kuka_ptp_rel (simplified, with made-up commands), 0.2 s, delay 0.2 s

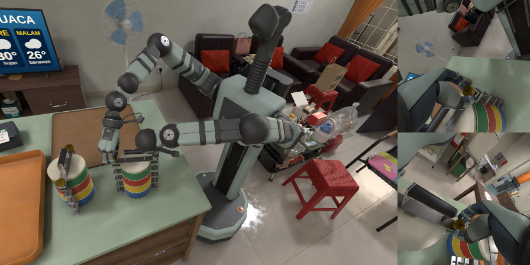R joints 134 27 33 88 19 -23 -54, 602 -158 213, 0 0 -100, 79 61 0, 22, tips 11 21 104, 20 56 105, 5 56 104, -8 35 48. L joints 120 -3 48 63 6 -73 -103, 478 -82 213, -1 0 -100, 66 75 -1, 22, tips 13 -22 105, 20 -58 105, 5 -57 105, -9 -36 48. Torso joints 680. Base. Camera 776 330 810, -59 -45 -67, -71 69 15

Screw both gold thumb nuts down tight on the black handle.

R: PTP_REL {A1 -6.45, A2 -3.63, A3 -0.94, A4 -14.00, A5 -8.58, A6 -19.55, A7 -12.35}
R: GRIP(27.3)
L: PTP_REL {A1 1.26, A2 5.51, A3 5.52, A4 11.07, A5 8.13, A6 18.62, A7 14.23}
L: GRIP(29.2)
L: SET_thumb({thumb_x 0.5, thumb_y 1.0, thumb_z 0.2})
L: SET_middle({middle_x 0.0, middle_y -0.9, middle_z 0.0})
